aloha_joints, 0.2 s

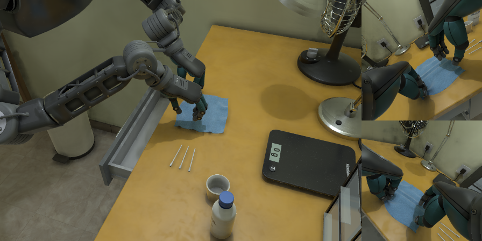R joints 43 34 -42 106 46 -75 24, 572 -104 950, -2 11 -99, 91 42 3, 29, tips 15 25 124, 21 69 126, 4 69 125, -12 69 122. L joints 44 17 -57 107 13 -95 69, 531 -4 921, 5 -10 -99, -99 -14 -4, 0, tips 15 -39 125, 22 -50 125, 3 -48 125, -13 -47 122. Torso joints 332. Base. Camera 865 -679 1561, -34 62 -71, 88 48 0
[0.771, 0.289, -1.001, 1.868, 0.223, -1.662, 1.205, 0.00, 0.015, -0.039, 0.125, 0.022, -0.050, 0.125, 0.003, -0.048, 0.125, -0.013, -0.047, 0.122, 0.755, 0.589, -0.728, 1.843, 0.805, -1.318, 0.425, 0.31, 0.015, 0.025, 0.124, 0.021, 0.069, 0.126, 0.004, 0.069, 0.125, -0.012, 0.069, 0.122, 0.332, 0.000, 0.000, 0.000]

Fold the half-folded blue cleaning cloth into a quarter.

[0.770, 0.289, -1.001, 1.868, 0.224, -1.662, 1.204, 0.00, 0.016, -0.055, 0.120, 0.020, -0.041, 0.123, 0.004, -0.045, 0.124, -0.013, -0.047, 0.122, 0.730, 0.602, -0.729, 1.859, 0.797, -1.303, 0.428, 0.31, 0.015, 0.025, 0.125, 0.021, 0.069, 0.126, 0.004, 0.069, 0.125, -0.012, 0.070, 0.122, 0.332, 0.000, 0.000, 0.000]
